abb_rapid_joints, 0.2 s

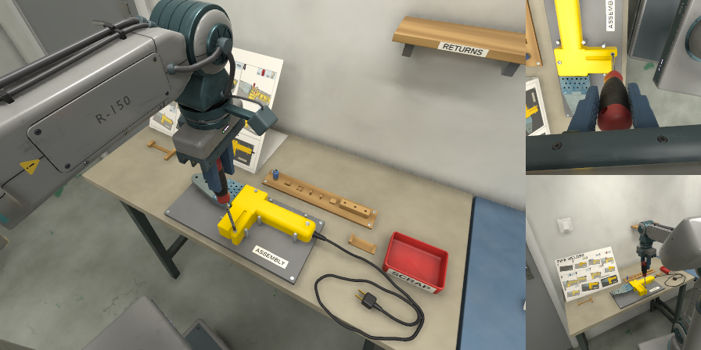R joints 6 -10 16 97 3 92 -96, 373 77 220, 0 0 -100, -96 -28 0, 32. Torso joints 253. Camera 192 -193 567, 49 46 -74, 67 -74 -3
MoveAbsJ [5.8,-10.1,16.0,97.4,2.8,92.4,-96.4], vmax, fine, tool0;
g_MoveTo 32.2;
Set_torso [252.7];

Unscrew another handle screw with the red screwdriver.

MoveAbsJ [1.6,-10.0,12.5,97.8,2.2,92.5,-127.4], vmax, fine, tool0;
g_MoveTo 23.0;
